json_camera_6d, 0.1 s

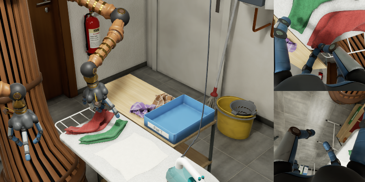R -527 246 1841, 3 86 52, 96 -16 21, 46, tips 0 -33 179, 146 0 158, 0 33 179, -146 0 157. L -198 98 2088, 15 72 67, -56 63 -55, 0, tips 0 8 179, 116 0 177, -1 -10 178, -116 0 177. Base. Camera 2124, -2 -86 -52
{"right": {"position": [-0.527, 0.246, 1.841], "rotation": [-0.265, -0.493, 0.829, 0.964, -0.158, 0.214], "gripper": 0.046, "thumb": [0.000, -0.033, 0.179], "index": [0.146, 0.000, 0.158], "middle": [0.000, 0.033, 0.179], "ring": [-0.146, 0.000, 0.157]}, "left": {"position": [-0.198, 0.098, 2.088], "rotation": [0.817, 0.292, -0.498, -0.557, 0.625, -0.547], "gripper": 0.000, "thumb": [0.000, 0.008, 0.179], "index": [0.116, 0.000, 0.177], "middle": [-0.001, -0.010, 0.178], "ring": [-0.116, 0.000, 0.177]}, "base": [0.000, 0.000, 0.000]}

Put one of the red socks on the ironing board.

{"right": {"position": [-0.527, 0.246, 1.841], "rotation": [-0.265, -0.493, 0.829, 0.964, -0.158, 0.214], "gripper": 0.045, "thumb": [0.000, -0.033, 0.179], "index": [0.146, 0.000, 0.157], "middle": [0.000, 0.033, 0.179], "ring": [-0.146, 0.000, 0.157]}, "left": {"position": [-0.186, 0.101, 2.108], "rotation": [0.844, 0.270, -0.464, -0.508, 0.680, -0.529], "gripper": 0.000, "thumb": [0.000, -0.017, 0.162], "index": [0.115, 0.000, 0.177], "middle": [0.000, 0.024, 0.153], "ring": [-0.117, 0.000, 0.176]}, "base": [0.000, 0.000, 0.000]}
